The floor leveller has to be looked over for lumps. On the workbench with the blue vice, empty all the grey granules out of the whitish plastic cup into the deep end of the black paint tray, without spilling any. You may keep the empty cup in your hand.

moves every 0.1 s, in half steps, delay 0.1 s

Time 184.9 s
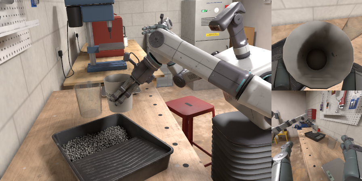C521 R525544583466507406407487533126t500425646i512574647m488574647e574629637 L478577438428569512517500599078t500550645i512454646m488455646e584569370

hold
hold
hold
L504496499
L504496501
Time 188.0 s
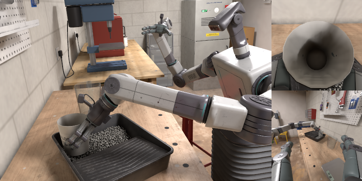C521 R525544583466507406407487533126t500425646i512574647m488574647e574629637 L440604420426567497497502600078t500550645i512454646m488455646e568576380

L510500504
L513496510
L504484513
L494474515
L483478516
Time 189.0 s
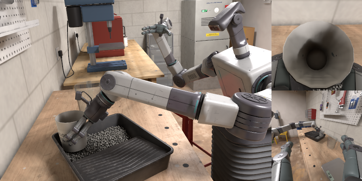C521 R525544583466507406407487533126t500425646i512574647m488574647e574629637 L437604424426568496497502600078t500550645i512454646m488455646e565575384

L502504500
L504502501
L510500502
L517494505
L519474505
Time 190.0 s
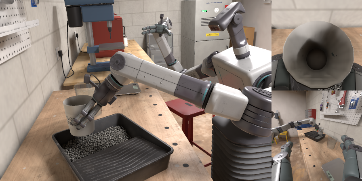C521 R525544583466507406407487533126t500425646i512574647m488574647e574629637 L447588427426567497497502600078t500550645i512454646m488455646e568571381

L552444518
L541464512
L523482506
hold
hold
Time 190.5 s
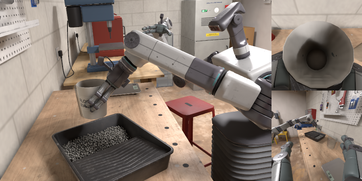C521 R525544583466507406407487533126t500425646i512574647m488574647e574629637 L457578430426567496497502600078t500550645i512454646m488455646e573566379

hold
hold
hold
hold
hold
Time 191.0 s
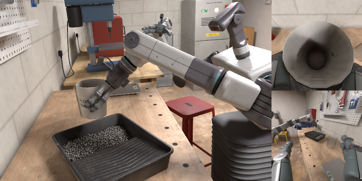C521 R525544583466507406407487533126t500425646i512574647m488574647e574629637 L457578430426567497497502600078t500550645i512454646m488455646e573566379

hold
hold
hold
hold
hold
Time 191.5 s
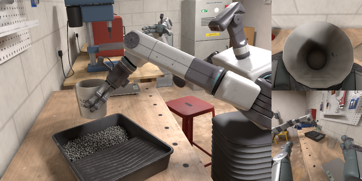C521 R525544583466507406407487533126t500425646i512574647m488574647e574629637 L457578430426567497497502600078t500550645i512454646m488455646e573566379

done
